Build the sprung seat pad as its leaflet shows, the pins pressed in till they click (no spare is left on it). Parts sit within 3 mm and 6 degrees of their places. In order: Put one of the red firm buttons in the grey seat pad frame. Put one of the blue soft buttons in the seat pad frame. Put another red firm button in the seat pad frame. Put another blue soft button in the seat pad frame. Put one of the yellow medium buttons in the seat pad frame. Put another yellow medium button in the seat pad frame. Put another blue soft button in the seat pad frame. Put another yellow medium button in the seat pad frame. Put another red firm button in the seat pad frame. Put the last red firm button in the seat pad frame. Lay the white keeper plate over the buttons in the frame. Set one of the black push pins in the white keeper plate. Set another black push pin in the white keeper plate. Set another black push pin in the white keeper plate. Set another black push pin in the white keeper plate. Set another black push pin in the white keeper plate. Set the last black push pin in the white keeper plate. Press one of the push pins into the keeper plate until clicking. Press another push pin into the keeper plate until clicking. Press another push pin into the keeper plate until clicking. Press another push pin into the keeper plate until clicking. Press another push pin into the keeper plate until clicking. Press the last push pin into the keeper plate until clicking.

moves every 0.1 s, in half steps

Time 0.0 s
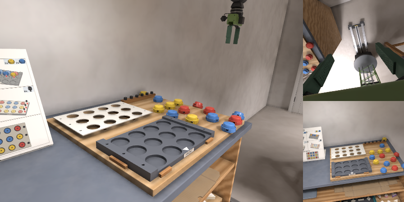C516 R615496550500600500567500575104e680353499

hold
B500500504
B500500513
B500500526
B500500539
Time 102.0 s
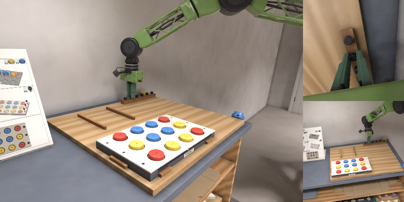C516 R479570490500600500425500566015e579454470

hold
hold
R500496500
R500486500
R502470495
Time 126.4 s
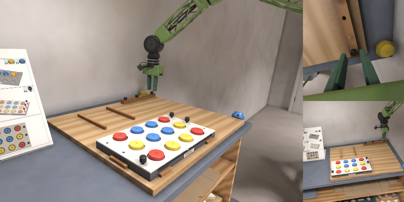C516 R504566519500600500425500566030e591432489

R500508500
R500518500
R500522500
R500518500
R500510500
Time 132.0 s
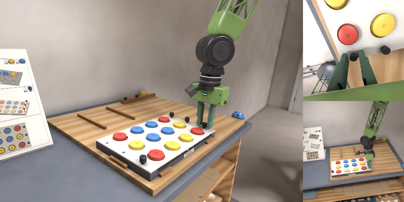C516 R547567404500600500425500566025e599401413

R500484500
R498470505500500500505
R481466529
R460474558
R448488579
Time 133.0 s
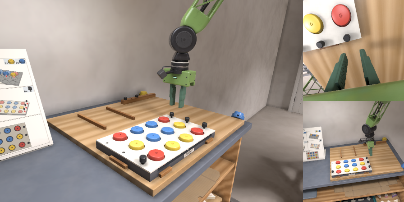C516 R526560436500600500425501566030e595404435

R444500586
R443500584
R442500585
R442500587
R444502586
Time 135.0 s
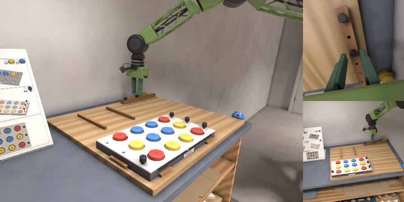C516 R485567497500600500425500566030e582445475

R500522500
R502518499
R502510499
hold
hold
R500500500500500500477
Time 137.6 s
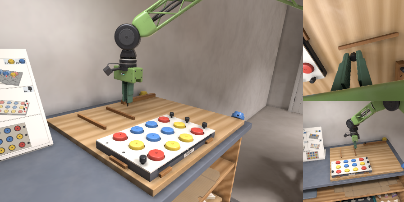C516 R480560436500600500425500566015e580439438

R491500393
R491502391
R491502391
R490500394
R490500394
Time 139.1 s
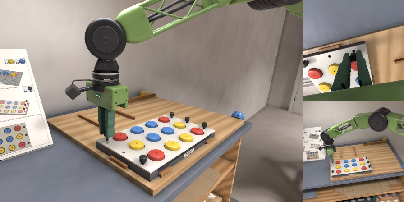C516 R474563372500600500425500566015e579459397

hold
hold
R499504498
R497510499
R498514501
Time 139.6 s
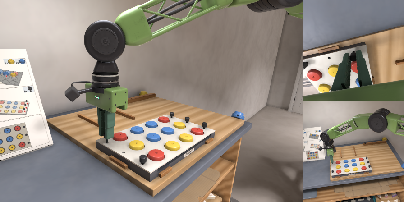C516 R474565372500600500425500566015e579461397

R500516500
R500516500
R500516500
hold
hold
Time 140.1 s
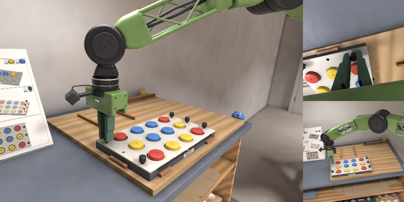C516 R474567372500600500425500566014e579462397

hold
hold
R500504500500500500510
R500500500
hold
R502494499
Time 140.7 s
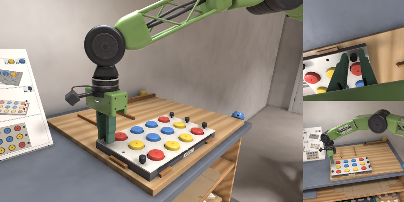C516 R474567372500600500425500566025e579462397

R500480500
R499464507500500500505
R500466545
R500480585
R498492608
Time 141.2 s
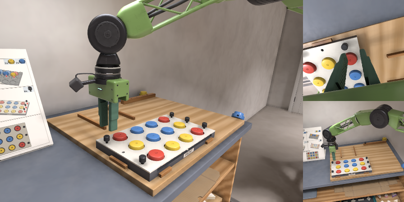C516 R474561382500600500425500566030e579454403

R497498611
R499498610
R500498612
R499500610
R497502611
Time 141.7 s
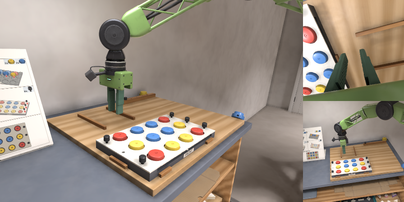C516 R474560412500600500425500566030e578448422

R499500610
R500500612
R499500610
R497500611
R497500611
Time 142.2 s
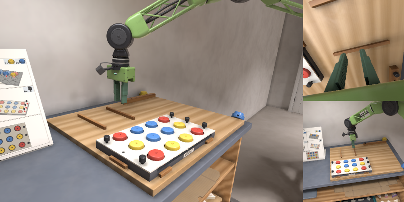C516 R473560443500600500425500566030e578448440

R498500613
R499500610
R499500610
R498506608
R500514603
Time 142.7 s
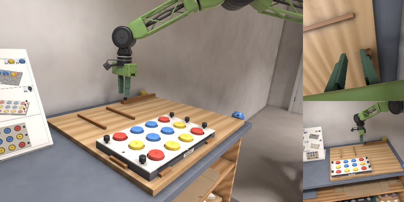C516 R473560473500600500425500566030e578452459

R499524570
R500528536
R499520512
hold
hold
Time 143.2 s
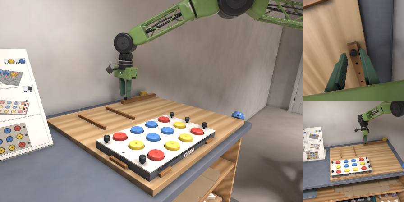C516 R473566483500600500425500566030e578458465

hold
R500510500
R502518499
R500522500
R499518498
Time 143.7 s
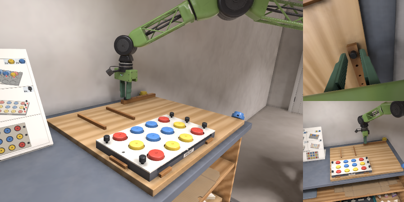C516 R473569483500600500425500566030e577460466

R500512500
hold
R500500500500500500477
hold
hold
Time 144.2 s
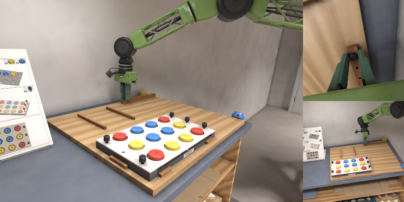C516 R473570483500600500425500566016e577461465

hold
hold
hold
R500498500
R500488500
R501474497
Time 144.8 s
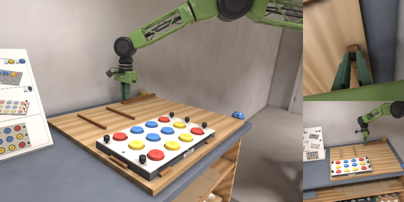C516 R473569483500600500425500566015e577460465

R503460487
R503452470
R506464437
R510484408
R512496394
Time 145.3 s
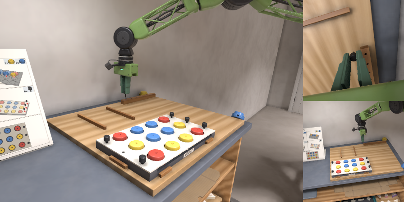C516 R474560470500600500425500566015e578449457

R513498395
R513500395
R514502393
R512500394
R510498394
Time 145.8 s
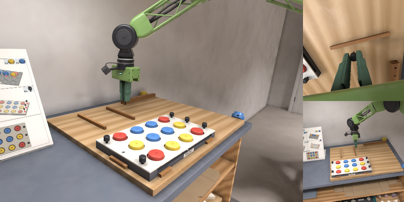C516 R477560441500600500425500566015e579442439

R512500394
R513500395
R513500395
R512500394
R512500394
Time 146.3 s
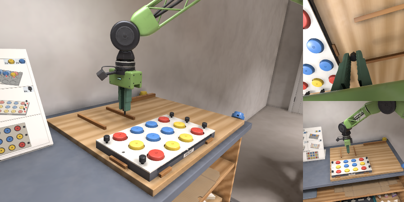C516 R481560412500600500425500566015e580439421

R513500395
R513500395
R512500394
R510500394
R511500396
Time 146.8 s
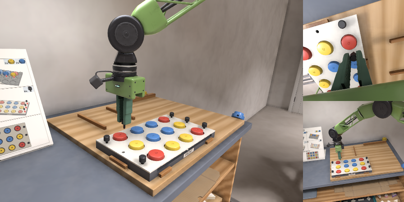C516 R484560383500600500425500566015e583441403

R513504395
R512506403
R508514431
R504518462
R500514487
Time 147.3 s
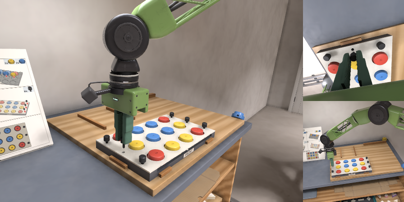C516 R487563362500600500425500566015e585446390

hold
hold
hold
R500506500
R500510500
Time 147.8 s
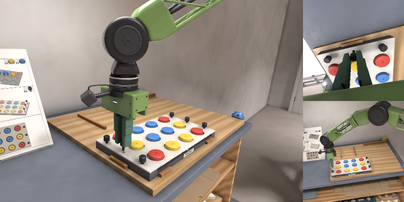C516 R487564361500600500425500566015e584447390

R500514500
R500514500
R500514500
R500516500
hold
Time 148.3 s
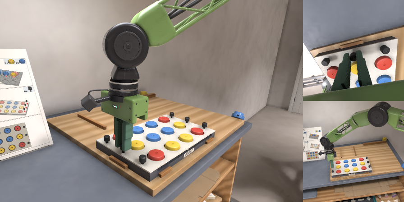C516 R486567361500600500425500566014e584448390

hold
hold
R500504500500500500510
R500500500
hold
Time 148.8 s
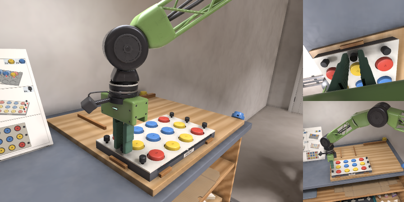C516 R486567361500600500425500566025e584449390

R500496500
R500488500
R500482500
R501480502
R503482501
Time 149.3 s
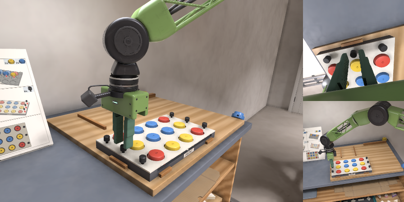C516 R487563361500600500425500566025e584446390

R502488499
hold
hold
R498502501500500500475
hold
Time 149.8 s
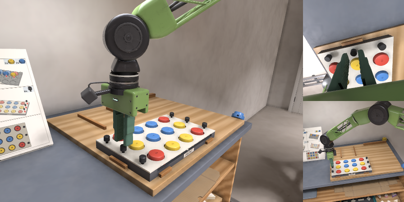C516 R487562361500600500425500566017e585445390

hold
hold
R502502499
R500512500
R500524500
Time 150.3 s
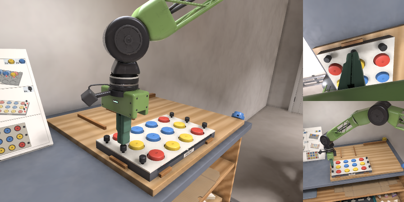C516 R487564361500600500425500566000e585446390

R500532500
R500528500
R500530500
R500532500
R502534499
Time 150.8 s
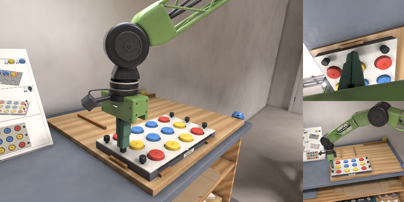C516 R486566361499600500425500566000e584448390

R502536499
hold
hold
R500514500
R497500504
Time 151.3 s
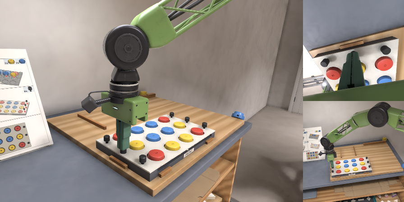C516 R487567361500600500425500566000e584449390

R482482518
R460468536
R443478548
R444502550
R462522532
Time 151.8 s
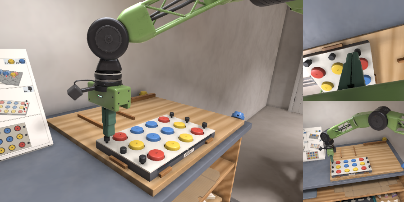C516 R475564372500600500425500566000e580457396

R484526512
R496526502
R500530500
R500532500
R500534500
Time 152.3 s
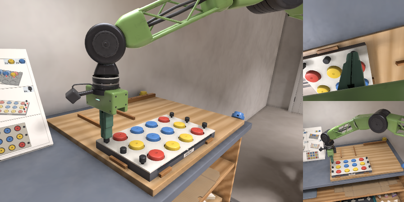C516 R474566372500600500425500566000e579462397

R500536500
R500536500
hold
R499530498
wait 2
R500514500
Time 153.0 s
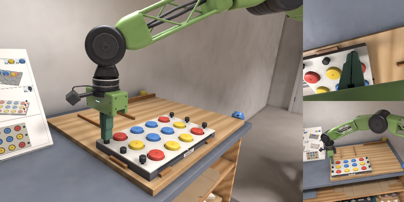C516 R474567372500600500425500566000e579463397

R504498496
R524482477
R548470456
R565474441
R574492437
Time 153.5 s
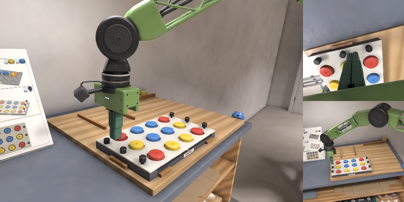C516 R483563364500600500425500566000e583449392

R576502433
R572504438
R551514455
R528526475
R509528491
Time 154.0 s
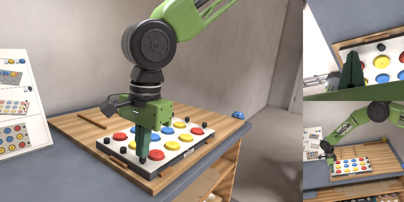C516 R499566351499600500425500566000e589438382

R504528498
R502532499
R502532499
R502534499
R502536499
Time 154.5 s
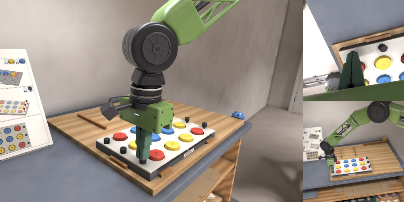C516 R499567351499600500425499566000e589439382

hold
hold
R504512498
R507494501
R526480525
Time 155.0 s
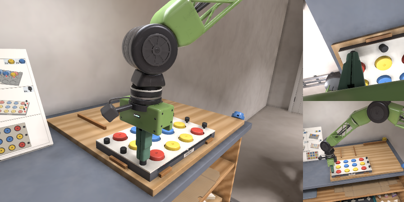C516 R499567350500600500425500566000e590438382

R545472551
R560478571
R567492576
R569498577
R569498580
